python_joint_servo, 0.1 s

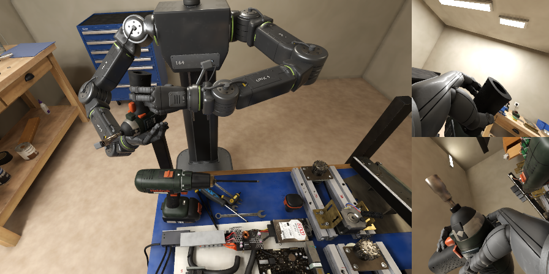R joints 30 45 -49 94 16 56 -160, 491 -134 370, -19 37 91, 62 77 -18, 81, tips 13 -10 103, 18 89 104, 3 90 105, -11 90 102, -24 88 86. L joints 84 28 -88 94 9 23 143, 475 -127 441, -53 -83 -17, -74 56 -37, 39, tips 12 -12 105, 19 -65 105, 4 -63 105, -9 -36 47, -18 -35 43. Torso joints 800. Camera 906 22 699, -71 0 -71, 4 100 -4
right.servo_j([0.525, 0.794, -0.850, 1.642, 0.276, 0.980, -2.795])
right.gripper.move(0.081)
right.move_thumb(0.013, -0.010, 0.103)
right.move_index(0.018, 0.089, 0.104)
right.move_middle(0.003, 0.090, 0.105)
right.move_ring(-0.011, 0.090, 0.102)
right.move_little(-0.024, 0.088, 0.086)
left.servo_j([1.468, 0.485, -1.536, 1.644, 0.150, 0.402, 2.498])
left.gripper.move(0.039)
left.move_thumb(0.012, -0.012, 0.105)
left.move_index(0.019, -0.065, 0.105)
left.move_middle(0.004, -0.063, 0.105)
left.move_ring(-0.009, -0.036, 0.047)
left.move_little(-0.018, -0.035, 0.043)
torso.move(0.800)

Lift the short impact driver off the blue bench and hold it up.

right.servo_j([0.523, 0.795, -0.850, 1.644, 0.275, 0.980, -2.796])
left.servo_j([1.433, 0.469, -1.533, 1.614, 0.142, 0.416, 2.468])
left.gripper.move(0.025)
left.move_thumb(0.016, -0.052, 0.090)
left.move_index(0.018, -0.044, 0.100)
left.move_middle(0.004, -0.044, 0.097)
